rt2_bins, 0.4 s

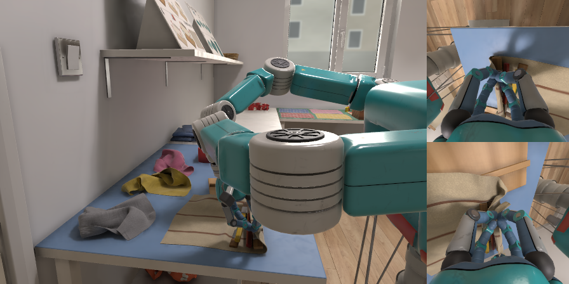R 428 -65 58, -42 1 -91, -64 70 30, 1, tips 0 -10 120, 6 0 118, 0 4 117, -7 0 119. L 419 103 50, -38 0 -93, 66 71 -26, 0, tips 0 2 117, 7 0 120, 0 -10 121, -7 0 120. Base. Camera 398 663 371, 17 -95 -24, -98 -18 0

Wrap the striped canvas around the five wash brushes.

0 135 128 126 128 141 128 255 128 128 128 128 128 128 128 128 128 128 128 128 136 128 126 128 145 128 255 128 128 128 128 128 128 128 128 128 128 128 128 128 128 128
